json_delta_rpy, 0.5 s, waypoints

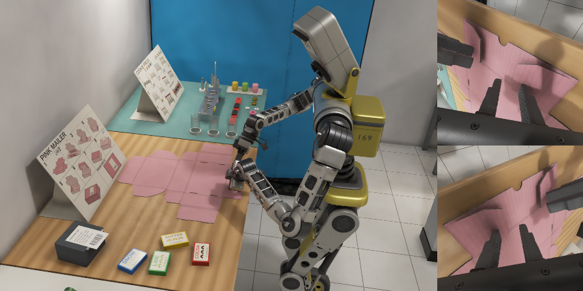R 391 -93 35, 31 55 -77, 0 81 58, 30. L 391 18 34, 32 -56 -77, 0 81 -59, 29. Base. Camera 235 1461 1099, 12 -84 -52, -99 -16 3

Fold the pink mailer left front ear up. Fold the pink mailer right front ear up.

{"right": {"position": {"x": 3.3, "y": -41.5, "z": 51.3}, "rotation": {"roll": -8.6, "pitch": -0.3, "yaw": 0.0}, "grip": 0.28}, "left": {"position": {"x": 3.8, "y": 40.9, "z": 51.1}, "rotation": {"roll": 8.8, "pitch": 0.1, "yaw": 0.0}, "grip": 0.27}}
